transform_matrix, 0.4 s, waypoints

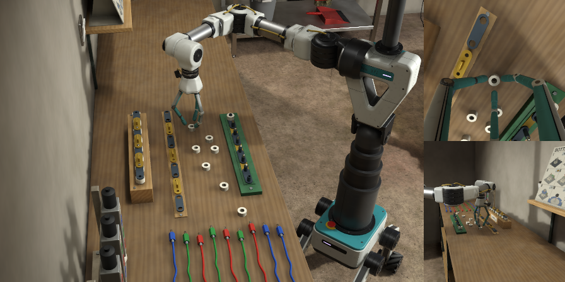R 393 -551 35, 0 0 -100, -71 71 0, 35, tips 0 -24 199, 20 12 199, -21 12 199. Base. Camera 1627 475 1185, -63 -48 -61, -60 80 0
matrix: -0.707 -0.707 0.000 0.393 -0.707 0.707 0.002 -0.551 -0.001 0.002 -1.000 0.035; gripper: 0.035; thumb: 0.000 -0.024 0.199; index: 0.020 0.012 0.199; middle: -0.021 0.012 0.199
base: 0.000 0.000 0.000

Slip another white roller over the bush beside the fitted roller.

matrix: -0.707 -0.707 0.001 0.394 -0.707 0.707 0.002 -0.551 -0.002 0.001 -1.000 0.014; gripper: 0.036; index: 0.022 0.012 0.199; middle: -0.021 0.013 0.199
